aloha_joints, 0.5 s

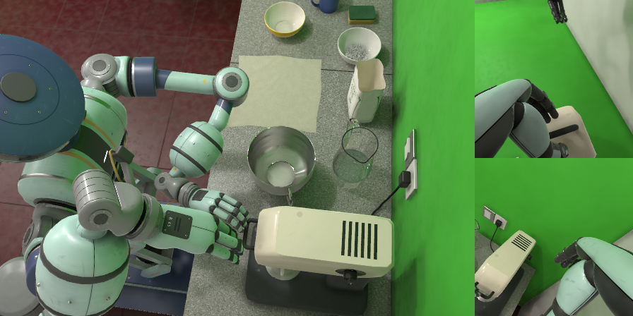R joints 137 39 -70 79 -88 117 -139, 453 -247 636, 0 0 -100, 100 0 0, 96, tips 15 -12 123, 21 106 124, 4 106 125, -13 107 122. L joints 84 10 -104 128 -28 -99 107, 467 -125 293, 81 -45 -37, -42 0 -91, 41, tips 15 -18 124, 21 -74 125, 5 -75 124, -12 -74 121. Torso joints 447. Camera 593 -426 1360, -13 41 -90, 99 15 -7
[1.472, 0.179, -1.821, 2.230, -0.491, -1.736, 1.870, 0.43, 0.015, -0.018, 0.124, 0.021, -0.074, 0.125, 0.005, -0.075, 0.124, -0.012, -0.074, 0.121, 2.385, 0.682, -1.222, 1.373, -1.536, 2.034, -2.422, 1.00, 0.015, -0.012, 0.123, 0.021, 0.106, 0.124, 0.004, 0.106, 0.125, -0.013, 0.107, 0.122, 0.447]

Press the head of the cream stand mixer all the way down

[1.264, 0.152, -1.721, 2.403, -0.654, -1.841, 1.581, 0.53, 0.015, -0.014, 0.124, 0.021, -0.079, 0.125, 0.004, -0.080, 0.126, -0.013, -0.080, 0.121, 2.384, 0.683, -1.222, 1.372, -1.537, 2.034, -2.423, 1.00, 0.015, -0.012, 0.123, 0.021, 0.106, 0.124, 0.004, 0.106, 0.125, -0.013, 0.107, 0.122, 0.447]
